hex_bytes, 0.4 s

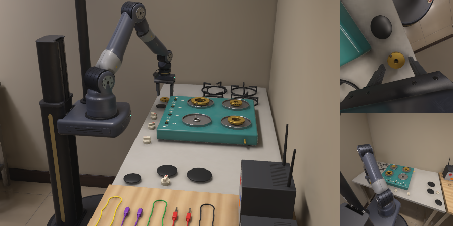R -30 769 2119, 0 100 0, -95 0 31, 67. Base. Camera 1650, 0 38 92, 100 0 0

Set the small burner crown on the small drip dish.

81080B8FC800800800635800800800
